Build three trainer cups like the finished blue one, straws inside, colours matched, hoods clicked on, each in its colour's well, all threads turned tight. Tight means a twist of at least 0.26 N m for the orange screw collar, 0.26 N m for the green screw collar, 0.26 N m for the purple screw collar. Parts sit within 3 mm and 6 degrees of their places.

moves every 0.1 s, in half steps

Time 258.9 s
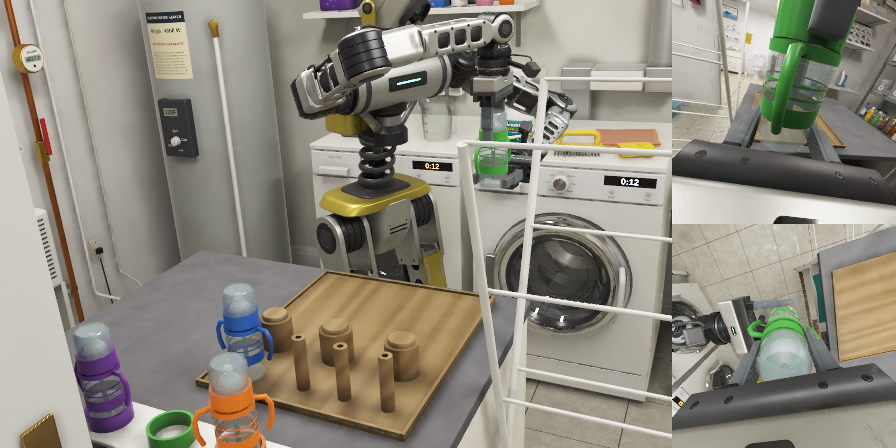C521 R575596599500600500450500413059e510545567 L572618595441501419419500559059e637608703

R500500500
hold
hold
hold
R502500501487512481500
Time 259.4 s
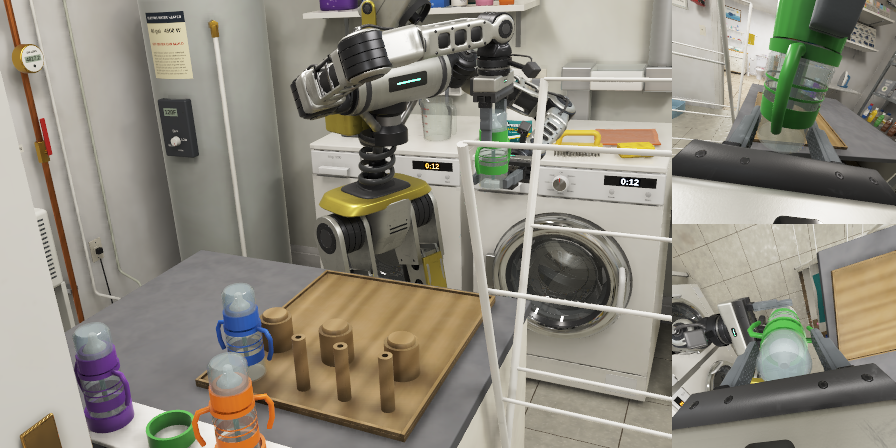C521 R575596599501600499448500415072e510545567 L572618595442501418418500558059e636609704

R504500499474524463500
R504498499461530450500
R506496495452534445500
R504494495448538446500
R501492496446538450500
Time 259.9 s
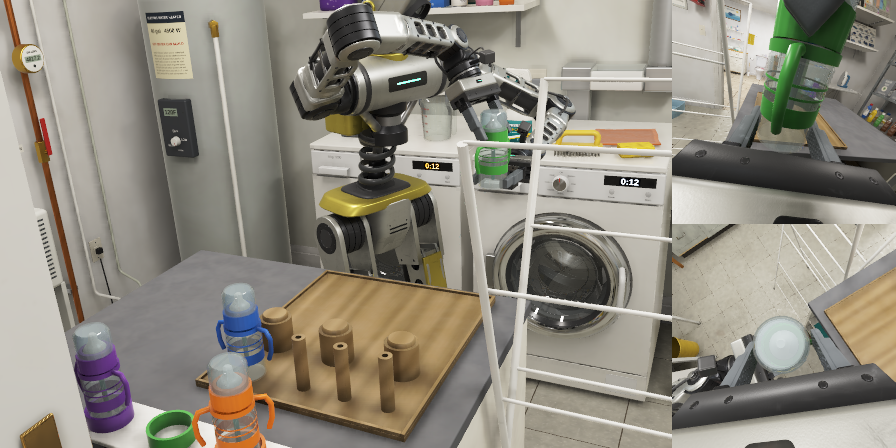C521 R576595598538580454424499435072e506535571 L572618595442501418418500558059e636609704

R499490496450532457500
R499492497459524469500
R499494497478514483500
R501498498493506496460
R501500498500502500460
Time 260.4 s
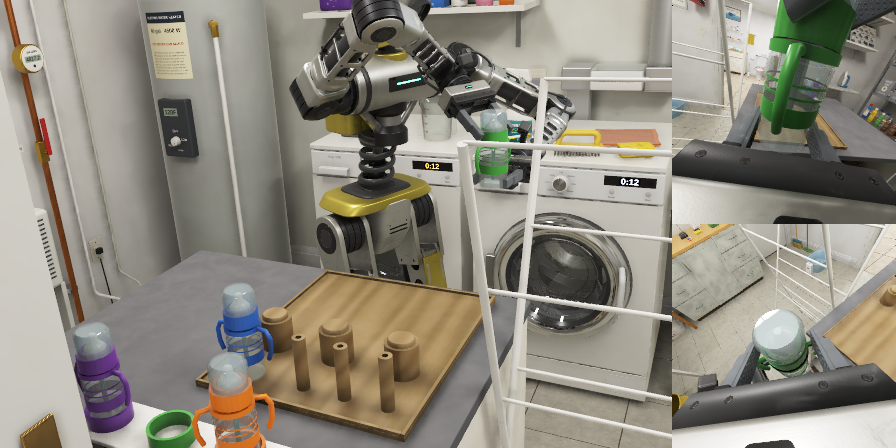C521 R576593598543558431415500447057e518529581 L572618595442501418418500558059e636609704

R500500500500500500460
R499500502500500500490
R500500500500500500490
R500500500500500500490
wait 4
L500500500500500500540
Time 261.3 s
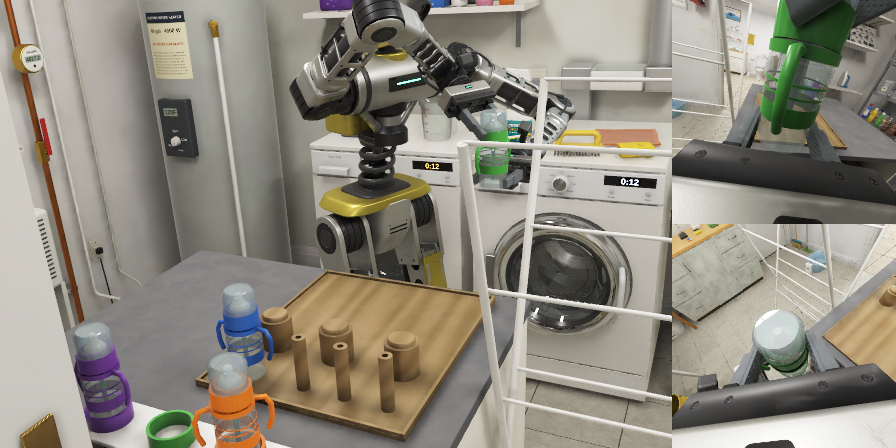C521 R576593598543558431415500447057e518529581 L572618595442501418418500558059e636609704

L500500500500500500540
L500500500500500500536
R500500500
hold
hold
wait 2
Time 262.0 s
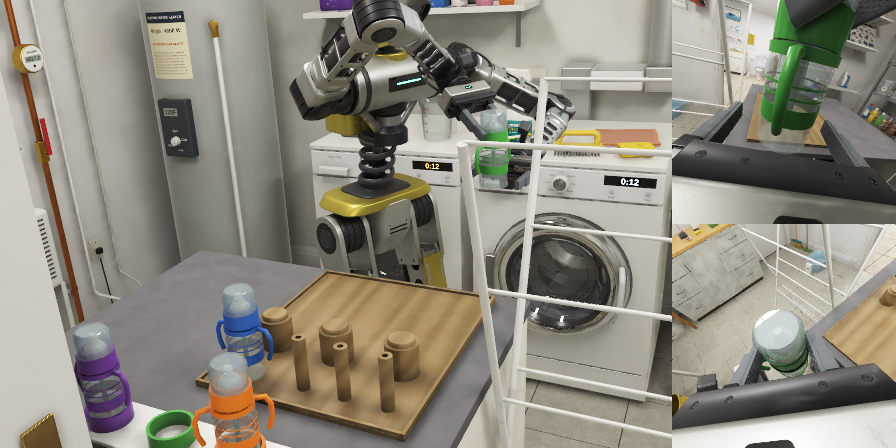C521 R576594598543558431415500447057e518529581 L572618595442501418418500558110e636609704

R492482491500504500500
R480468475500508500500
R458472445500518500500e444486478
R438486418500528500500e432494470
R424494399500536500500e421504463
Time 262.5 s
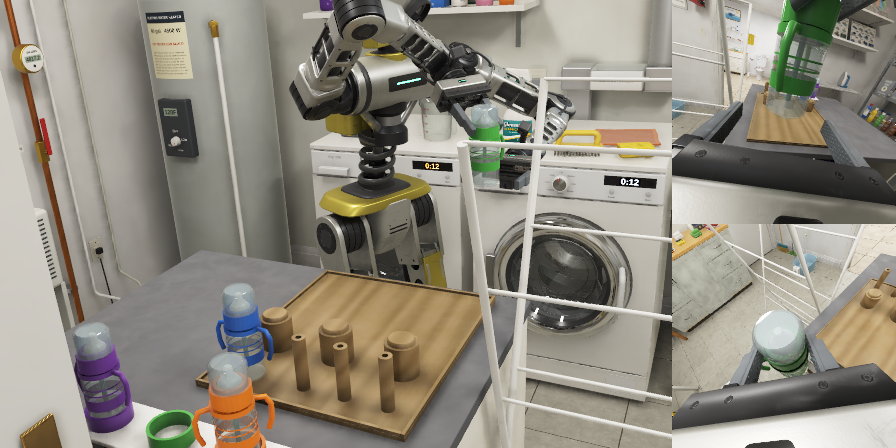C521 R567589587534559426409500459057e507527577 L572618595442501418418500558110e636609704

R418494393500538500500e413510465
R414494392499540502500e409516468
R414494392499540502500e410520474
R414494394498538499500e408522480
R411494395498534499500e407526484
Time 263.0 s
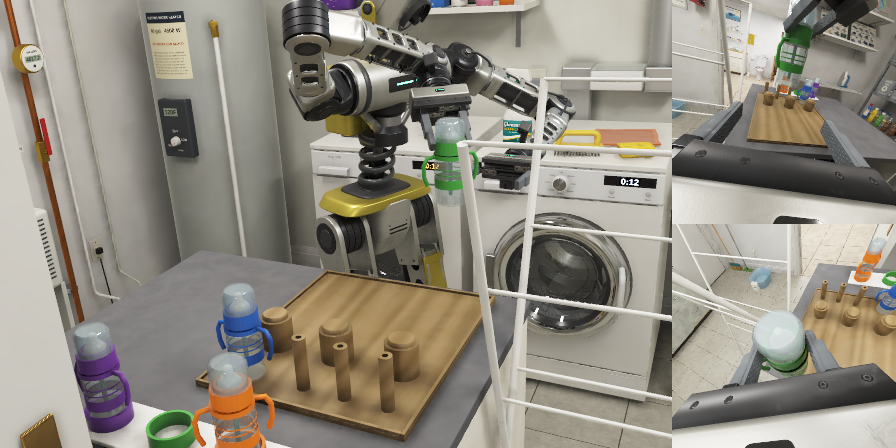C521 R545588558506559419400500493057e483531568 L572618595442501418418500558110e636609704

R408496398500532500500e407530490
R406496400500530500500e409534497
R404496403497526501500e409538503
R403496407497522501500e409542510
R401496408500520500500
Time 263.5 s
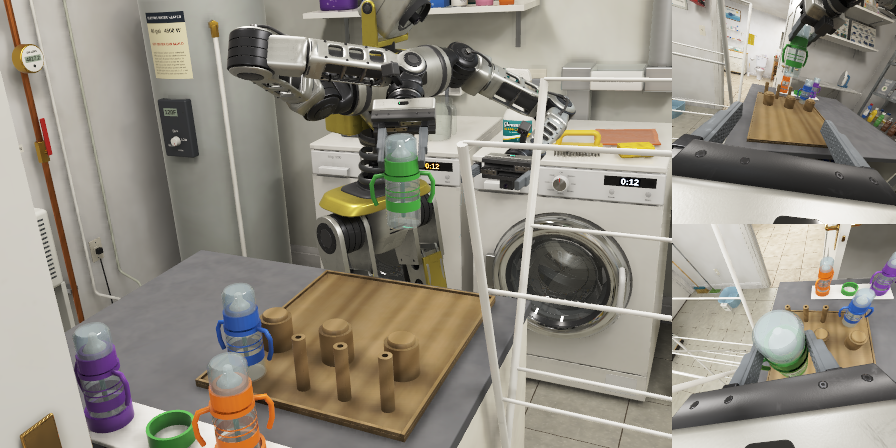C521 R520587531485559421402500519057e457541568 L572618595442501418418500558110e636609704

R400496410500516500500e418564514
R399498412497514501500e424572516
R397498414497514501500e436572518
R396498416497512501500e445560523
R394498415500510500500e452550525
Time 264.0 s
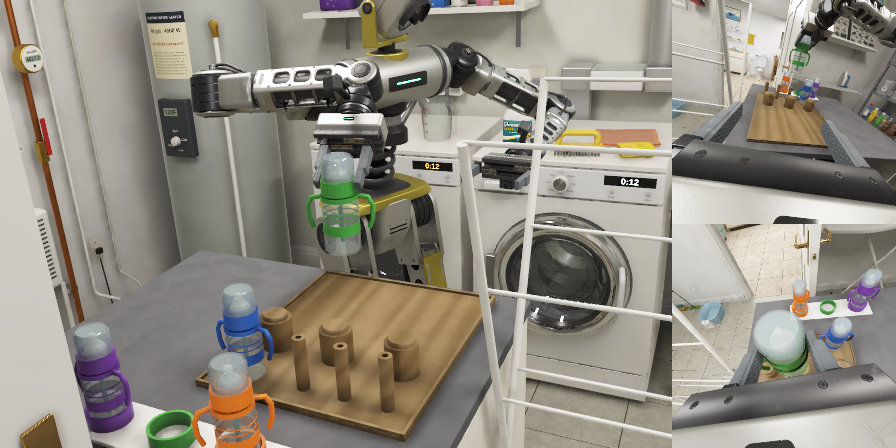C521 R492587507474559424405499532057e438559573 L572618595442501418418500558110e636609704

R394498417500506500500
R393500419497504501500
R395502419497504501500
R395508419
R400526423498502499500
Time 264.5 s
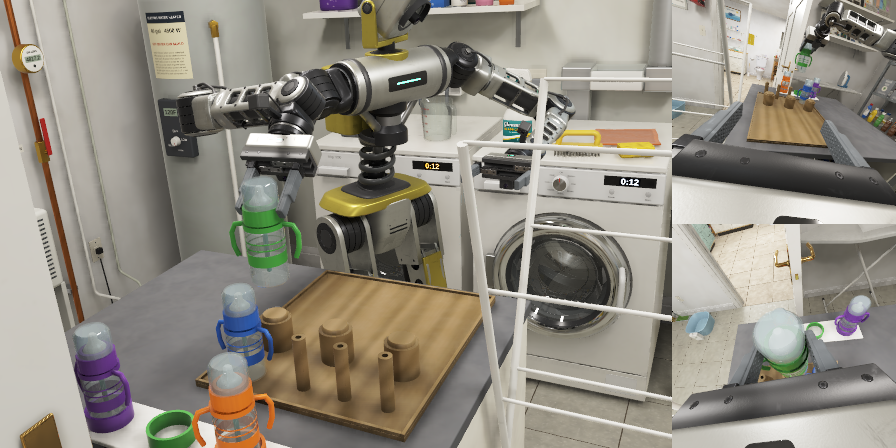C521 R464589486470560425407499537057e431567578 L572618595442501418418500558110e636609704

R407548429
R415572436
R424588443
R431594447
R434594448
